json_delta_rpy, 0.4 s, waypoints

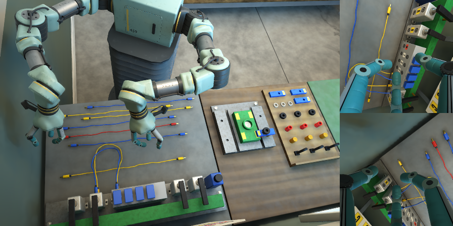R 686 -153 250, 37 -7 -93, -72 62 -33, 38, tips 0 -46 147, 15 8 146, -15 9 146. L 587 182 250, 25 34 -91, 21 90 39, 38, tips 0 47 147, 15 -9 147, -15 -9 147. Base. Camera 884 228 1134, -44 0 -90, -27 95 13

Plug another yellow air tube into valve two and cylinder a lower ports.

{"right": {"position": {"x": 4.3, "y": 1.5, "z": -2.8}, "rotation": {"roll": -0.1, "pitch": 0.1, "yaw": 0.0}, "thumb": {"thumb_x": 0.0, "thumb_y": -0.1, "thumb_z": 0.0}, "index": {"index_x": 0.1, "index_y": 0.0, "index_z": 0.0}, "middle": {"middle_x": -0.1, "middle_y": 0.1, "middle_z": 0.0}}, "left": {"position": {"x": 4.4, "y": 1.4, "z": -2.7}, "rotation": {"roll": -0.1, "pitch": 0.1, "yaw": 0.0}, "grip": 0.28, "thumb": {"thumb_x": 0.0, "thumb_y": 0.1, "thumb_z": 0.0}, "index": {"index_x": 0.3, "index_y": -0.2, "index_z": 0.7}, "middle": {"middle_x": -0.6, "middle_y": -0.6, "middle_z": 0.7}}, "base": {"forward": 29.9, "left": 3.6, "turn_left": 9.3}}
